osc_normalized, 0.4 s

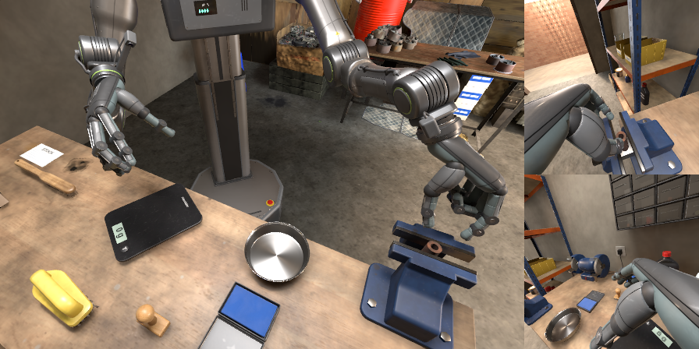R 618 -267 1137, 52 53 -67, 81 -55 20, 114, tips 18 -13 147, 25 124 148, 5 125 149, -15 125 145, -33 123 122. L 934 224 1064, 30 -23 -93, -69 -73 -4, 25, tips 17 -26 148, 18 -86 149, 7 -52 88, -12 -48 78, -26 -46 71. Camera 1081 -176 1463, -67 21 -71, 31 95 -1

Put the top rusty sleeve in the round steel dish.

[0.001, 0.001, 0.000, 0.000, 0.000, 0.000, -1.00, 0.000, 0.000, 0.000, 0.000, 0.000, 0.000, 0.000, 0.000, 0.000, 0.000, 0.000, 0.000, 0.000, 0.000, 0.000, 0.016, -0.008, -0.056, 0.000, 0.000, 0.000, 0.56, 0.000, 0.000, 0.000, 0.000, 0.000, 0.000, 0.000, 0.000, 0.000, 0.000, 0.000, 0.000, 0.000, 0.000, 0.000]
